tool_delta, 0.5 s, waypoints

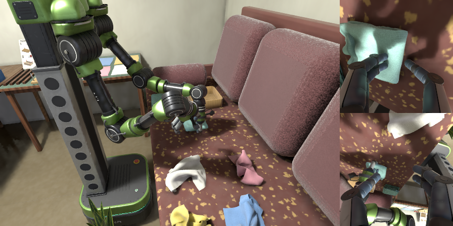R 42 553 735, -6 91 42, -88 15 -45, 70, tips 0 -44 146, 12 43 147, -12 43 147. L 122 727 949, -6 94 34, 14 34 -93, 36, tips 0 27 146, 12 -26 146, -12 -25 146. Base. Camera 1454, -3 55 84, 100 5 0

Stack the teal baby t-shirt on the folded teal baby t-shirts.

R500500500500500500501t500500500i500500500m500500500 L501502506500500500490t500494499i500504500m500505500 B500500500
